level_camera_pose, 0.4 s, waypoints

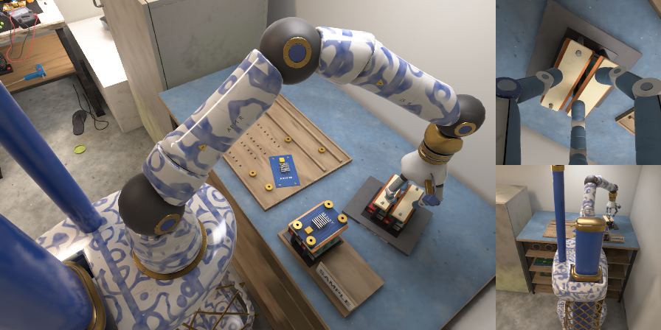R 384 620 391, 3 100 -3, -71 5 70, 43, tips 0 -29 146, 26 15 147, -26 15 147. Base. Camera 1597, 1 79 61, 100 -2 0
R596655348503600497429505570043t500500500i500500500m500500500 B500500500

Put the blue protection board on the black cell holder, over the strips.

R578652360501600496484504599039i498499500m502500500
